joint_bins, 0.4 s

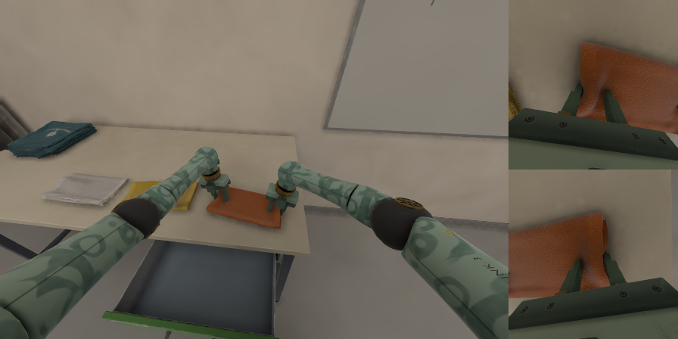R joints 75 4 -90 48 104 -80 74, 568 -24 838, 2 16 -99, -13 -98 -17, 39. L joints 62 13 -39 41 79 -105 38, 604 210 838, -2 -15 -99, -14 -98 15, 39. Torso joints 355. Base. Head 7 40. Camera 143 10 1401, 76 9 -64, 12 -99 0

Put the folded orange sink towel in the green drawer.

127 128 131 128 128 133 124 81 126 128 130 131 130 130 128 81 128 128 128 128 128 128
